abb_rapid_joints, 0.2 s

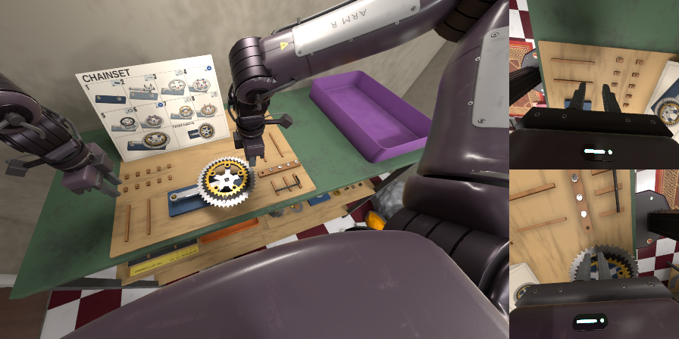R joints 132 29 -126 116 -62 26 -90, 426 -120 974, 0 0 -100, -99 14 0, 12. L joints 126 51 -125 108 -78 19 52, 464 268 970, 0 0 -100, 100 0 0, 30. Torso joints 689. Base. Camera 123 -23 1388, 53 -19 -83, -33 -94 0
T_ROB_R: MoveAbsJ [131.7,28.9,-125.7,116.4,-62.5,26.2,-89.6], vmax, fine, tool0;
T_ROB_R: g_MoveTo 11.6;
T_ROB_L: MoveAbsJ [126.5,51.2,-124.9,108.0,-78.3,19.2,51.9], vmax, fine, tool0;
T_ROB_L: g_MoveTo 30.1;
Set_torso [688.9];
Set_base [0.0,0.0,0.0];

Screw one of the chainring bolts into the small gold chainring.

T_ROB_R: MoveAbsJ [133.5,25.8,-127.5,116.5,-58.4,27.5,-113.5], vmax, fine, tool0;
T_ROB_R: g_MoveTo 7.4;
